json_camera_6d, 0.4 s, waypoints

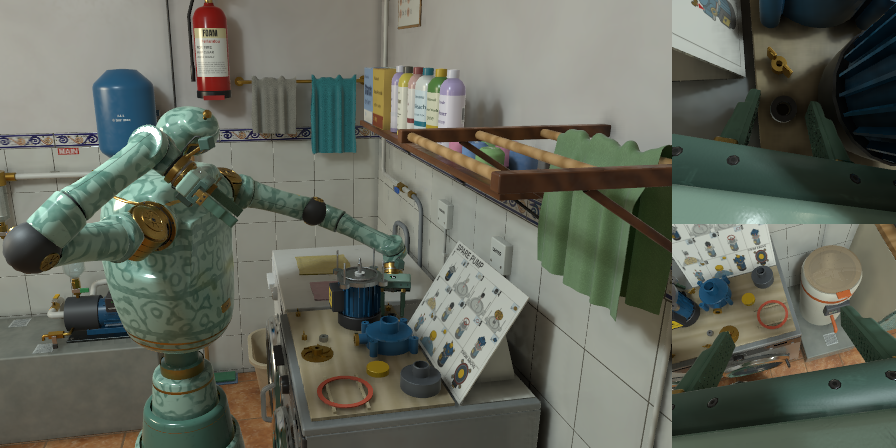R -211 -19 1192, 75 64 18, 7 19 -98, 110. L 173 273 1779, -5 93 -36, -100 -2 9, 48. Base. Camera 797, 0 -96 -28
{"right": {"position": [-0.211, -0.019, 1.192], "rotation": [0.661, -0.745, -0.094, 0.072, 0.188, -0.980], "gripper": 0.110}, "left": {"position": [0.173, 0.273, 1.779], "rotation": [-0.078, -0.367, -0.927, -0.996, -0.017, 0.091], "gripper": 0.048}, "base": [0.000, 0.000, 0.000]}

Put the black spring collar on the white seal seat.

{"right": {"position": [-0.211, -0.018, 1.192], "rotation": [0.660, -0.745, -0.094, 0.072, 0.188, -0.980], "gripper": 0.110}, "left": {"position": [0.173, 0.273, 1.779], "rotation": [-0.078, -0.366, -0.927, -0.996, -0.017, 0.091], "gripper": 0.000}, "base": [0.000, 0.000, 0.000]}
